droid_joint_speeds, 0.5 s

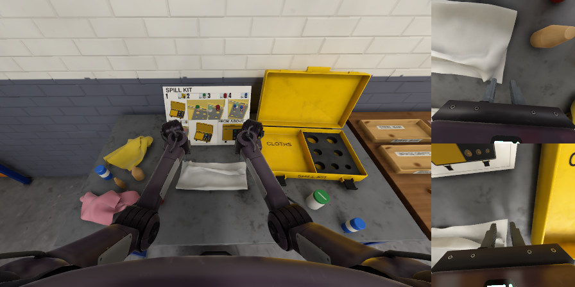R joints 27 -6 -15 64 41 -92 -25, 572 -141 40, 0 0 -100, 1 -100 0, 28. L joints 27 -4 -13 65 40 -93 -25, 570 166 38, -1 0 -100, -1 100 0, 28. Torso joints 862. Base. Head 0 52. Camera 132 0 716, 62 0 -79, 0 -100 0

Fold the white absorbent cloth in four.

[-0.03, -0.02, 0.05, -0.03, -0.02, 0.07, -0.01, 0.75, 0.01, -0.06, 0.08, -0.13, -0.05, 0.14, 0.01, 0.75, 0.000, 0.000, 0.000, 0.000, 0.00, 0.00]
